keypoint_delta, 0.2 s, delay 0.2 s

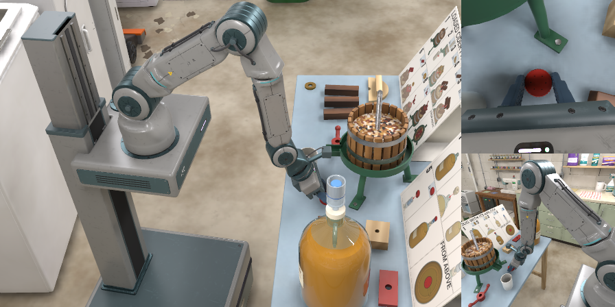R 147 1278 1231, 54 84 5, 11 -1 -99, 44. Camera 1296, -6 66 74, 100 9 0

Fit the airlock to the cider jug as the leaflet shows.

R499485496503500488499500507
